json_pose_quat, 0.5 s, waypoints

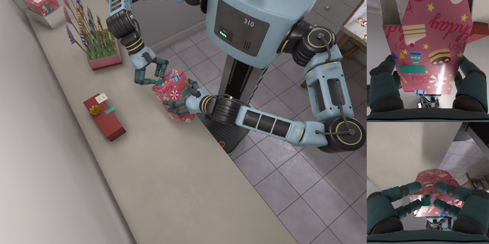R 414 -124 1075, -1 54 -84, -100 3 3, 20, tips 19 -18 109, 19 18 109, -19 18 109, -19 -19 107. L 395 -31 1053, 0 -87 -50, 100 0 0, 111, tips 19 61 131, 19 -67 130, -19 -66 131, -19 61 131. Base. Camera 683 261 1680, -31 -30 -90, -67 75 -2
{"right": {"position": [0.414, -0.124, 1.075], "rotation": [0.192, -0.666, 0.691, 0.206], "gripper": 0.020, "thumb": [0.019, -0.018, 0.109], "index": [0.019, 0.018, 0.109], "middle": [-0.019, 0.018, 0.109], "ring": [-0.019, -0.019, 0.107]}, "left": {"position": [0.395, -0.031, 1.053], "rotation": [0.353, 0.610, 0.614, -0.355], "gripper": 0.111, "thumb": [0.019, 0.061, 0.131], "index": [0.019, -0.067, 0.130], "middle": [-0.019, -0.066, 0.131], "ring": [-0.019, 0.061, 0.131]}, "base": [0.000, 0.000, 0.000]}

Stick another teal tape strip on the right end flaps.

{"right": {"position": [0.414, -0.113, 1.064], "rotation": [0.191, -0.666, 0.691, 0.206], "ring": [-0.019, -0.019, 0.110]}, "left": {"position": [0.395, -0.032, 1.054], "rotation": [0.353, 0.612, 0.612, -0.355], "gripper": 0.096, "thumb": [0.019, 0.036, 0.134], "index": [0.018, -0.032, 0.136], "middle": [-0.020, -0.029, 0.136], "ring": [-0.020, 0.029, 0.134]}}
